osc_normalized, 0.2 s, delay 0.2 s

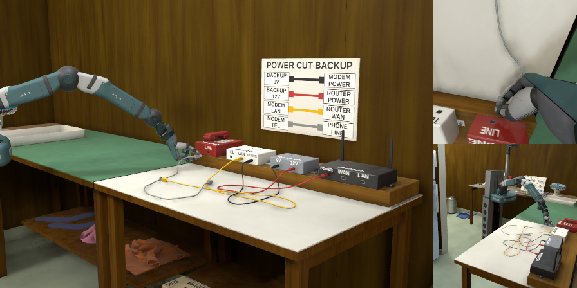R 854 -158 58, 94 -26 -23, -20 16 -97, 0, tips 19 37 124, 16 58 126, 7 45 63. Base. Camera 73 -1992 453, 42 89 -17, 90 -43 -1

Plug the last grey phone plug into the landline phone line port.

[-0.090, -0.070, 0.008, 0.182, -0.101, -0.235, 0.99, -0.012, -0.007, 0.007, 0.005, -0.019, -0.006, 0.000, 0.000, 0.000, 0.000, 0.000, 0.000]
